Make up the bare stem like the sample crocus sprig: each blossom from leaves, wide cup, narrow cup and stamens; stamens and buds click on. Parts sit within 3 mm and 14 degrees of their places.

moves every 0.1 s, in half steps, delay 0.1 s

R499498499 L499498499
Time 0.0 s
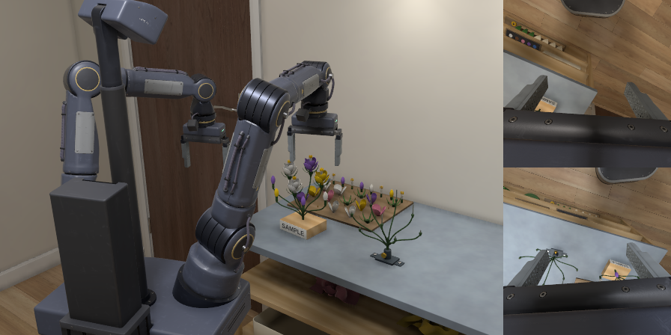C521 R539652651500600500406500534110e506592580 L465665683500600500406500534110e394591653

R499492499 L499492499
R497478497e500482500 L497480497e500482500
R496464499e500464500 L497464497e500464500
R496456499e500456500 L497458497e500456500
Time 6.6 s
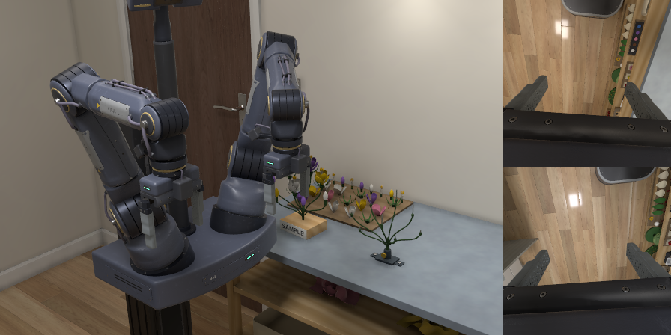C521 R461642534500600500567500575110e408582591 L519653591500600500566500575110e516581668

L531520589500500500460
L534526600500500500460
L536528601500500500460
L536528601500498500469
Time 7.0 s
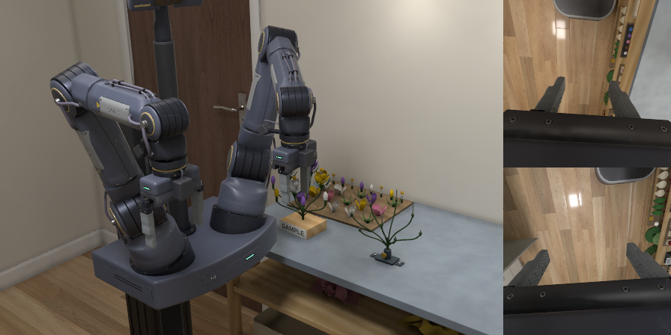C521 R461642534500600500567500575110e408582591 L525657608500600500566500575054e518580684

L536530601500488500500
L534530600500476497500
L533530599500472497500
L534530600499472499500
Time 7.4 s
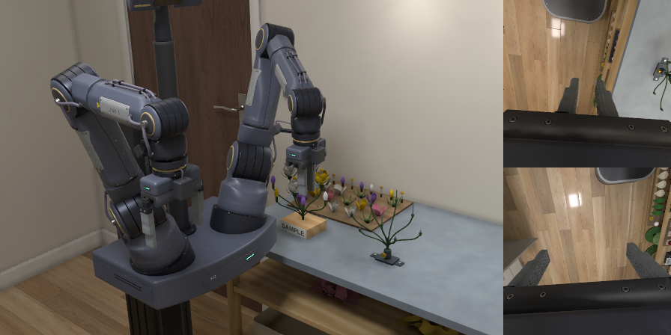C521 R461642534500600500567500575110e408582591 L533664630500600500559500581023e515582703

L536530601499470499500
L536530601500470497500
L534530600501470496500
L534530600500472497500
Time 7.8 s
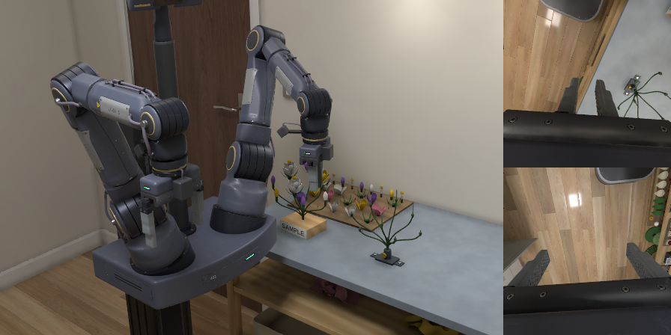C521 R461642534500600500567500575110e408582591 L541671652502600498539501592023e509586720

L536530601501472499500
L536530598501472499500e461518532
L536530598501470496500e463514526
L536530598501470496500e464508513
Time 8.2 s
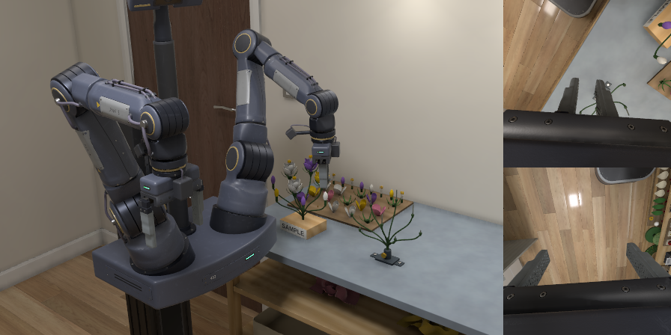C521 R461642534500600500567500575110e408582591 L548678674503600499519501598023e499590730

L537530597500472497500e473500500
L537530597501472499500e484496491
L537530600503472497500e495490485
L537532600503472497500e509486481
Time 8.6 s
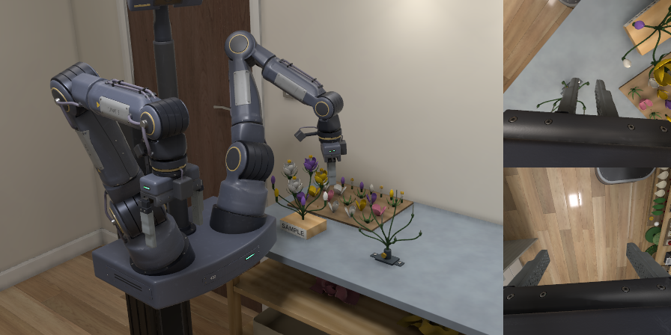C521 R461642534500600500567500575110e408582591 L556685695505600499496501600023e493591731

L538532598503470497500
L540530597503470497500
L535526590503474497500
L532524582503478497500
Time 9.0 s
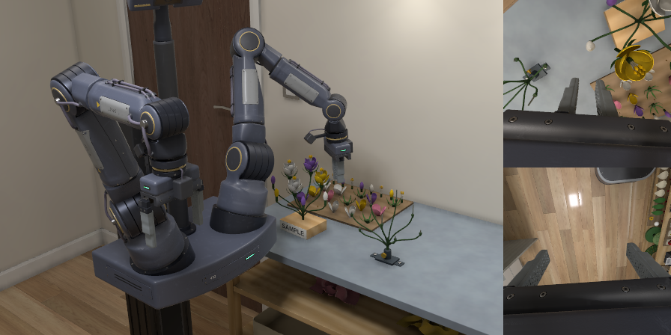C521 R461642534500600500567500575110e408582591 L564692717506600501474501597023e498588725

L532522579503478497500e542508507
L533524586501476496500e524532551
L532530590501474496500e518544567
L534532597503472497500
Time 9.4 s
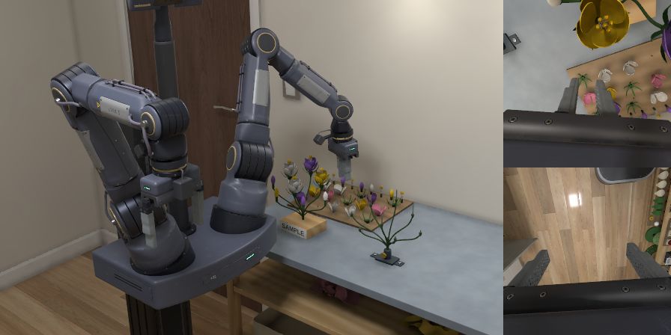C521 R462642534500600500567500575110e408582591 L571698735508600503457501591023e506590728

L536532598503470500500
L534532597503470500500
L536532598503472497500
L536534601503470497500
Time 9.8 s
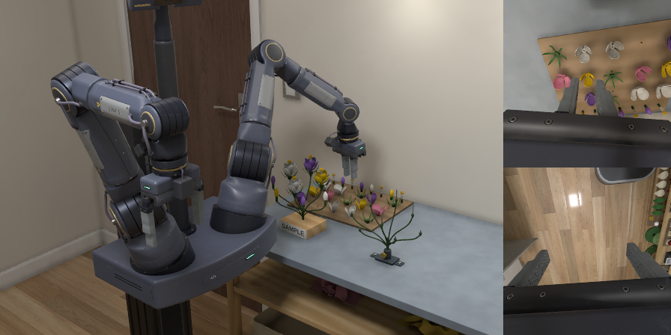C521 R462642534500600500567500575110e408582591 L578706756507600505439500579023e511602742

L534534600503470497500
L534532597503472497500
L534532597504472498500
L534534600504470498500
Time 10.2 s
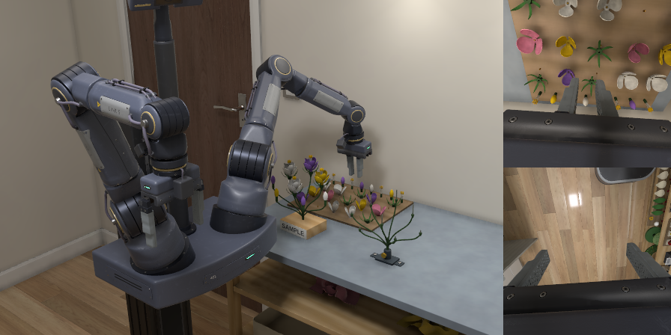C521 R462642534500600500567500575110e408582591 L586714778507599508423500564023e517616752

L534534594503470497500e536584529
L531534586503470497500e534588525
L524534569503474497500
L514528539504486498500
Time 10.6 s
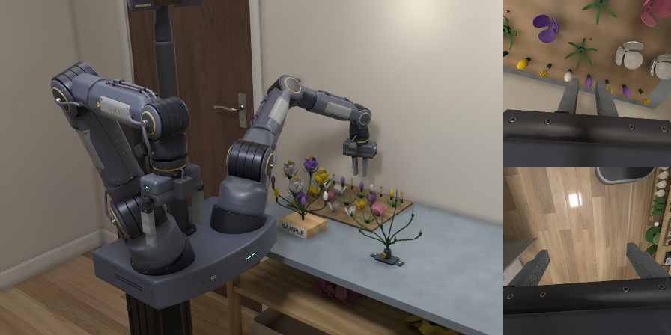C521 R462642534500600500567500575110e408582591 L593722799505599511411500545023e525635759

L505522515
L502510504501498499500
hold
hold
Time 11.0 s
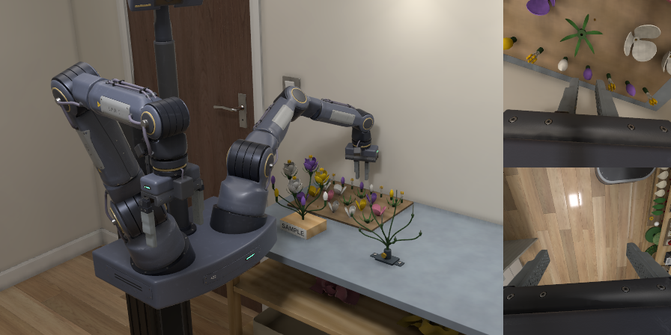C521 R462642534500600500567500575110e408582591 L595728804505599513408500539023e529642759

hold
hold
L497496497
L497494497
hold
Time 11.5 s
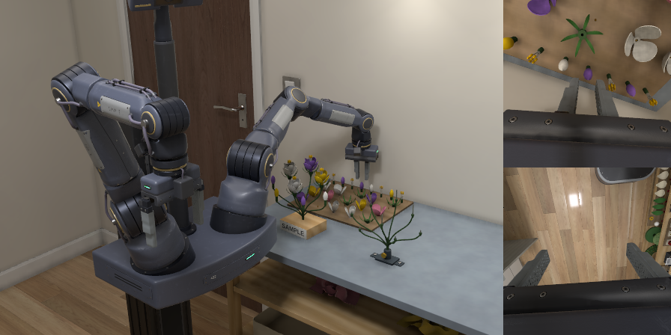C521 R462642534500600500567500575110e408582591 L595727804505599513408500539023e529642759

hold
L496516499
L496534499
L497540500e495534509
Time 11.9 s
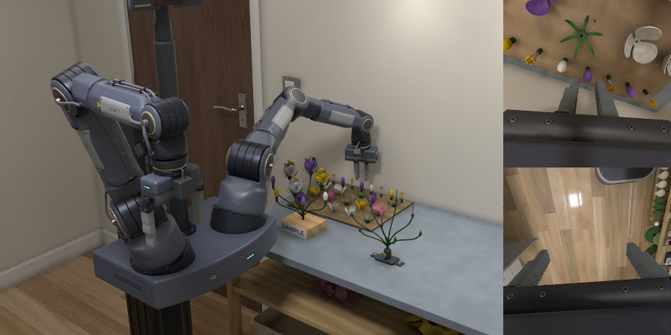C521 R462642534500600500567500575110e408582591 L594730804505599512408500539023e529642760

L500530500e495532509
L497522500
L499514499
hold
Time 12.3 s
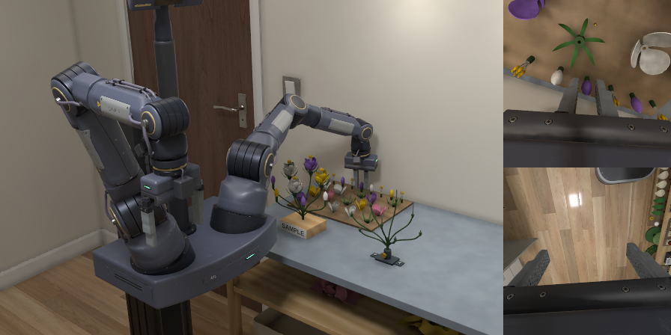C521 R462642534500600500567500575110e408582591 L594737804505599513408500539023e528648761

L499500499
hold
hold
L499498499500500500494
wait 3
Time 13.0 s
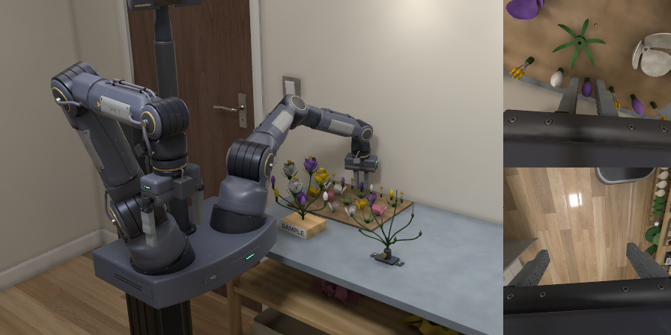C521 R462642534500600500567500575110e408582591 L595737804505599513408500539023e528649761

L499498499500500500494
hold
L499498499500500500496
hold
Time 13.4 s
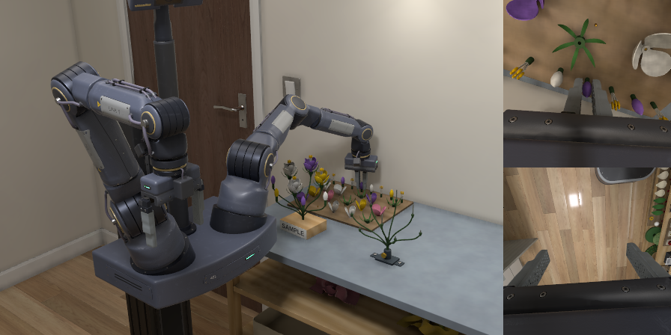C521 R462642534500600500567500575110e408582591 L595737804505599513408500539013e529649761

L499498499500500500496
hold
L499490499500500500497
L499478499500500500497
L497458492
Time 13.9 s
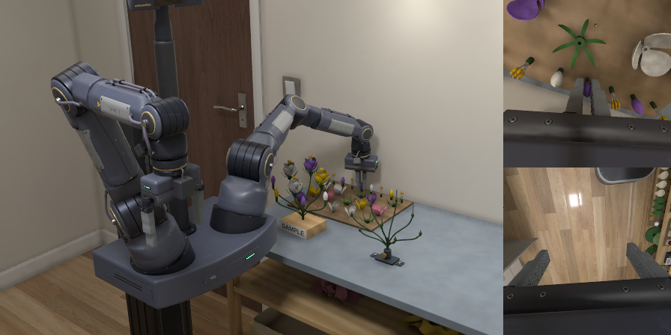C521 R462642534500600500567500575110e408582591 L595737804505599512408500539010e529649761

L493438475
L487430451
L483434429
L479440415
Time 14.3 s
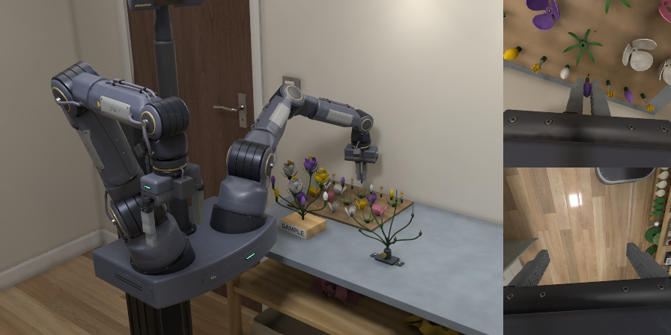C521 R462642534500600500567500575110e408582591 L593725799505599513408500539010e525638760

L477448408
L476454404
L477460402
L477464402
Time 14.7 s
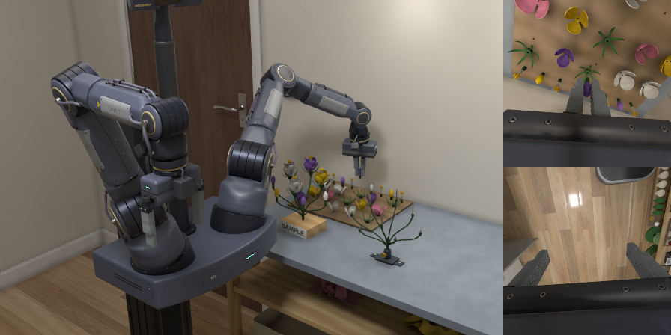C521 R462642534500600500567500575110e408582591 L589714779505599513408500539010e518620754

L477466402
L477466399
L477470402e495440445
L478472401
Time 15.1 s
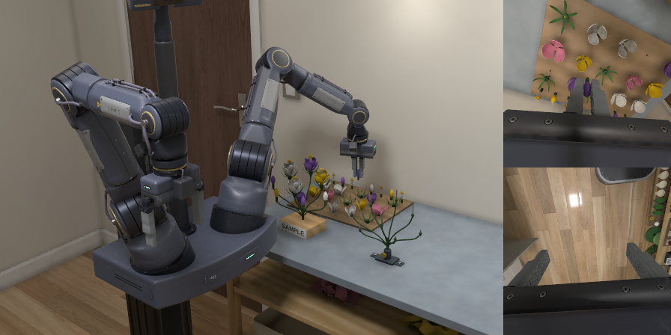C521 R462642534500600500567500575110e408582591 L584706757505599513408500539010e516606744

L477472399
L477474399
L475476398
L475478398
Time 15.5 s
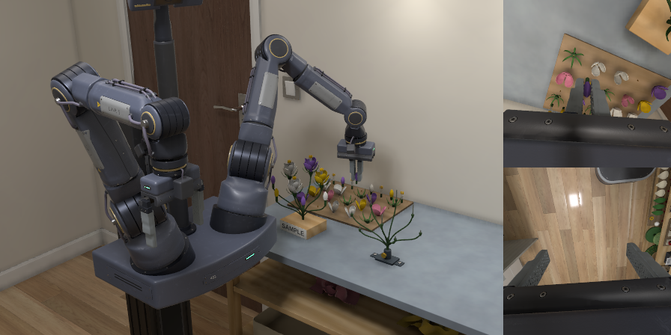C521 R462642534500600500567500575110e408582591 L579701735505599513408500539010e515594731

L476480401
L477482399
L478484398e501460381
L479492404e502466371
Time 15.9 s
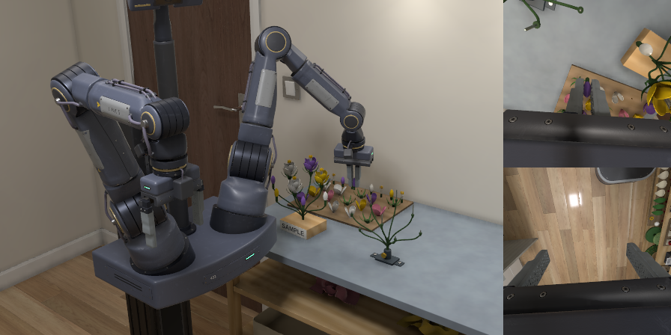C521 R461642534500600500567500575110e408582591 L574696713505599513408500539010e515585714

L479504415e503482406
L486514440e508494449
L494524476
L500522497
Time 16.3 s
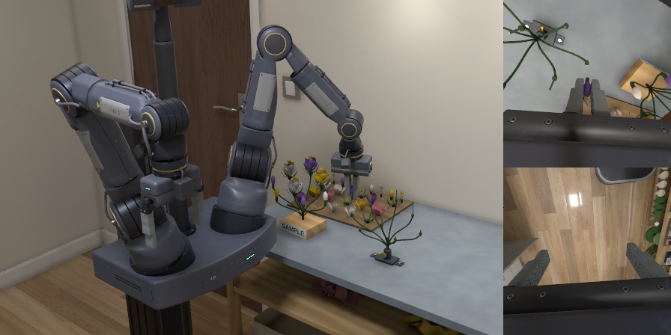C521 R461642534500600500567500575110e408582591 L570697695505599513408500539010e516580692

L500510503
hold
L499498501500500500504
hold
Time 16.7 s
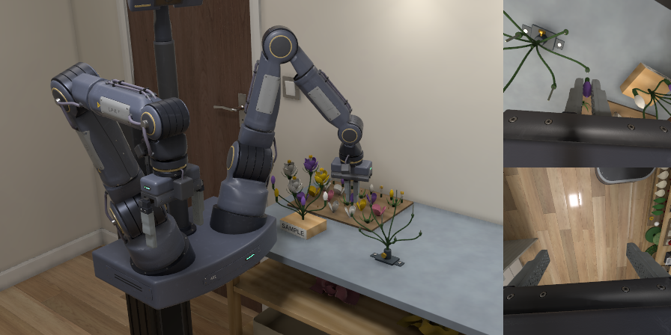C521 R462642534500600500567500575110e408582591 L570700694505599512408500539011e519580689

L499498501500500500504
hold
hold
L499500501
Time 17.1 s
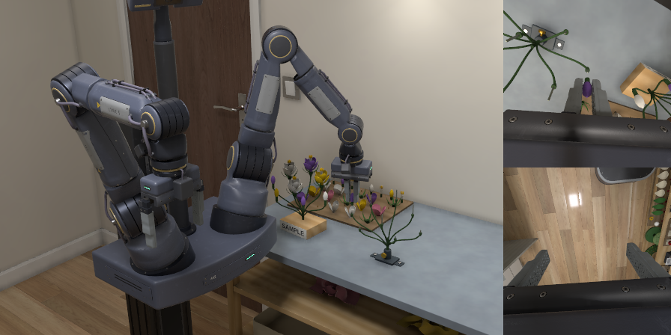C521 R461642534500600500567500575110e408582591 L570700694505599513408500539012e519580689

L499500501500500500504
hold
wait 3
L497500503
hold
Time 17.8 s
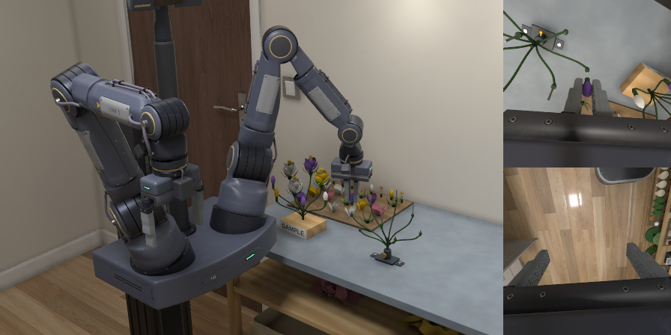C521 R461642534500600500567500575110e408582591 L570700694505599513408500539013e519581689

hold
L499500501
hold
hold
L500508500
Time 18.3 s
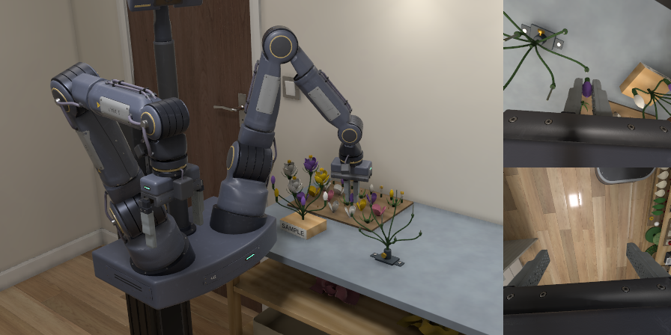C521 R461642534500600500567500575110e408582591 L570700695505599513408500539013e519581689

L500516500
L500518500
L500518500
L499518501
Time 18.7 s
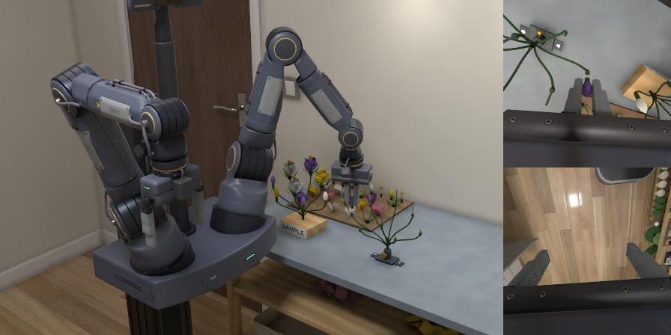C521 R462642534500600500567500575110e408582591 L570703694505599513408499539013e522581686

L496516502
L497516500
L499516501
L499510501
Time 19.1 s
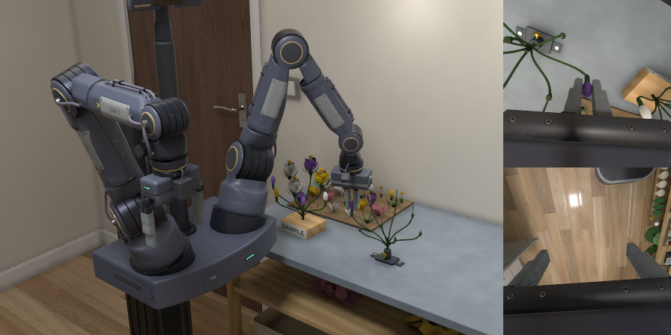C521 R461642534500600500567500575110e408582591 L570707694505599513408499539013e526583683

L499508501
L499504501
L499498501
L499496501
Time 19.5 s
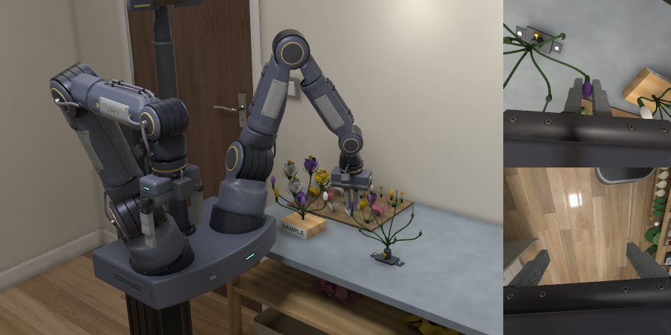C521 R461642534500600500567500575110e408582591 L570707694505599513408500539013e526583682

hold
hold
L499498501
hold
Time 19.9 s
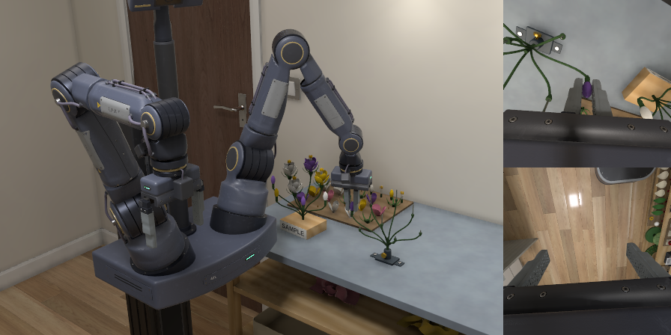C521 R462642534500600500567500575110e408582591 L570707694505599513408500539013e526583683

hold
hold
hold
hold
hold
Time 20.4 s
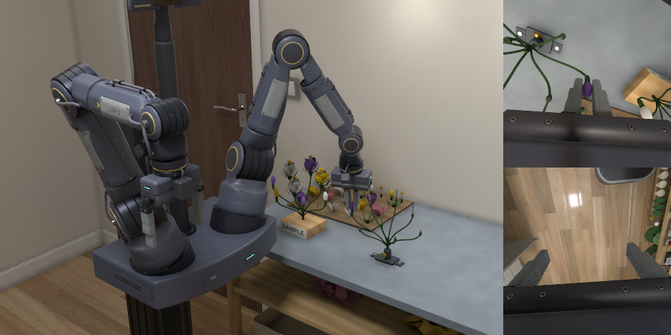C521 R462642534500600500567500575110e408582591 L570707694505599513408500539013e526583683

hold
L499498501500500500510
hold
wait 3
L499478501
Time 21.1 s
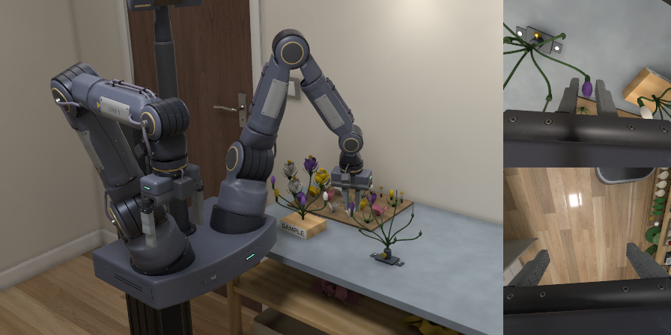C521 R462642534500600500567500575110e408582591 L570707694505599513408500539023e526583683

L500446500
L505436512e443488586
L513448533e459506624
L523458550500500500500e474530656
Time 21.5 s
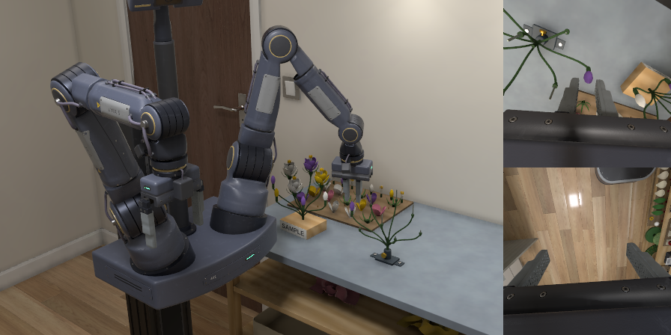C521 R461642534500600500567500575110e408582591 L571698695505599512408500539023e517580693

L535474569501500499500e491538631
L543494584e507542594
L546508589e516546581
L545518591
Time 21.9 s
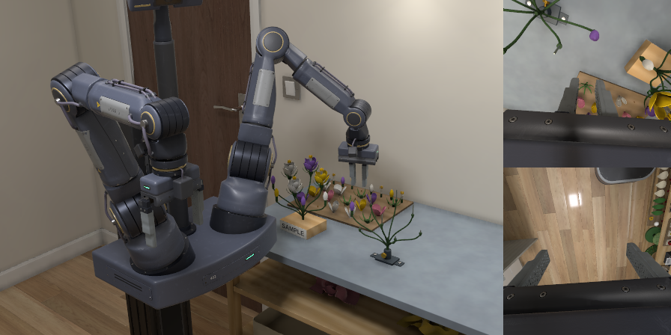C521 R461642534500600500567500575110e408582591 L578692709506599512408500539023e515588721

L545522588
L545524588
L545526585
L545528585
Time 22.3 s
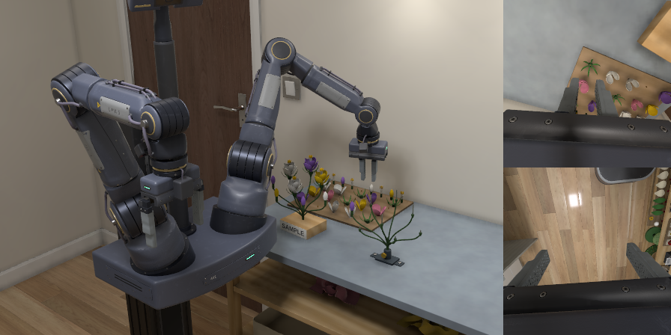C521 R462642534500600500567500575110e408582591 L589697729505599512408500539023e520600736

L545530585
L545532585
L543534584
L543534584
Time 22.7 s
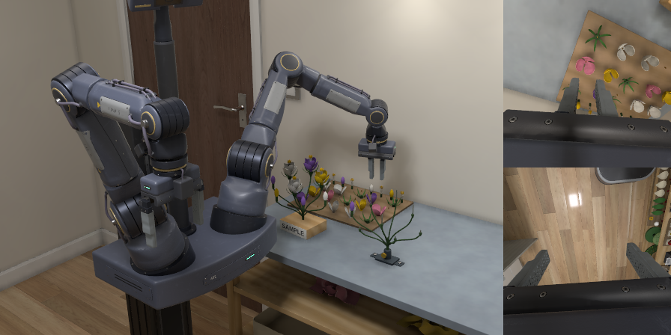C521 R462642534500600500567500575110e408582591 L599705748505599513408500539023e525613746

L543534581
L543536581
L543540581
L543542581
